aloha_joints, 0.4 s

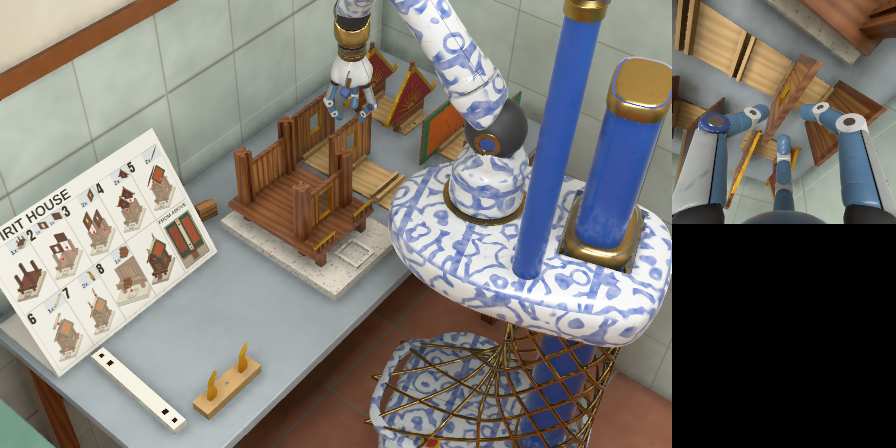R joints 1 34 -35 116 29 40 -37, 416 -202 177, -1 0 -100, 96 -29 -1, 40, tips 0 -28 147, 24 14 146, -24 14 147. Torso joints 573. Base. Camera -162 1260 1408, 27 -65 -71, -92 -39 0
[0.012, 0.587, -0.609, 2.020, 0.503, 0.695, -0.651, 0.28, 0.000, -0.028, 0.147, 0.024, 0.014, 0.146, -0.024, 0.014, 0.147, 0.573, 0.000, 0.000, 0.000]

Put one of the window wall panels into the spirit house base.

[0.046, 0.642, -0.563, 2.022, 0.549, 0.640, -0.674, 0.28, 0.000, -0.028, 0.147, 0.025, 0.014, 0.147, -0.025, 0.014, 0.147, 0.573, 0.000, 0.000, 0.000]
